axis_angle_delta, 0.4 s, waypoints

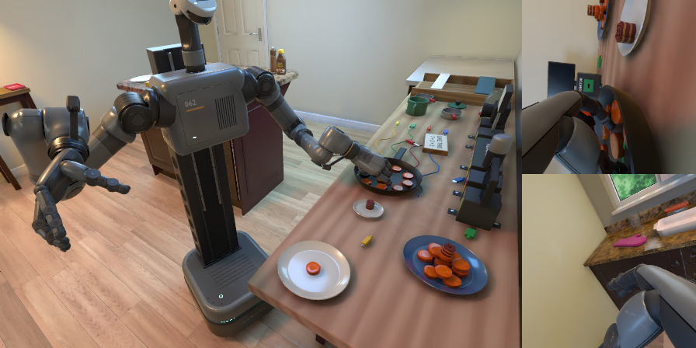R 488 -390 292, 78 43 -46, 44 -89 -9, 96, tips 17 -13 122, 29 106 123, 6 107 125, -18 107 121. L 507 415 23, 11 69 -72, -99 3 -12, 29, tips 16 -15 124, 26 -77 125, 6 -44 74, -13 -40 67. Camera 953 -345 576, -71 44 -54, 56 82 -7

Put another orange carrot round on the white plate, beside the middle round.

right position: 0.0 0.0 0.0
left position: 0.0 0.0 -0.1; rotation: -0.15 -0.06 -0.99 0.1; gripper: 2.1; thumb: 0.1 -0.6 -0.1; index: 0.0 0.4 0.0; middle: 0.0 0.0 0.0; ring: 0.0 0.0 0.0
